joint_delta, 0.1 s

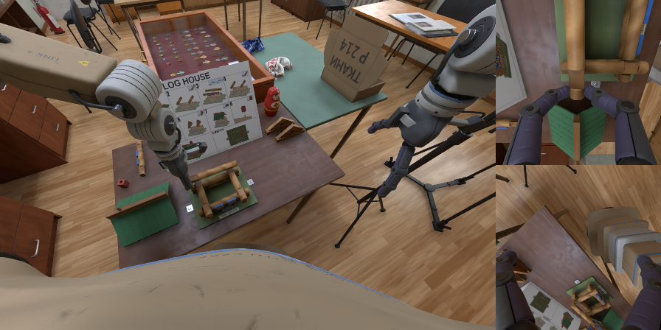R joints 139 35 -126 121 -66 29 0, 339 -269 255, 0 0 -100, -99 17 0, 126, tips 0 -90 136, 0 88 138. L joints 106 28 -117 121 -67 1 -147, 319 213 105, -1 0 -100, -84 -54 0, 14, tips 0 14 145, 0 -17 146. Torso joints 522. Base. Head 5 57. Camera 90 5 578, 54 5 -84, 9 -100 0

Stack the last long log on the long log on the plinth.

R500500500500500500500500t500500500i500500500 L487501495497508481484486t500475486i500538478 B500500500
